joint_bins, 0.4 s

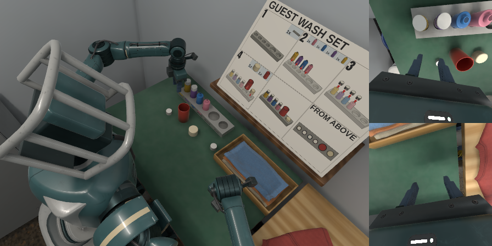R joints 112 78 -108 140 -93 84 -119, 328 -274 122, 17 0 -99, 0 -100 0, 64. L joints 87 44 -82 84 87 -96 22, 529 255 117, 0 0 -100, -30 -95 0, 40. Torso joints 279. Base. Camera 41 -383 939, 38 45 -81, 79 -61 4

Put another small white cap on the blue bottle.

128 128 128 128 128 128 128 149 115 145 127 180 123 136 122 102 128 128 128 128
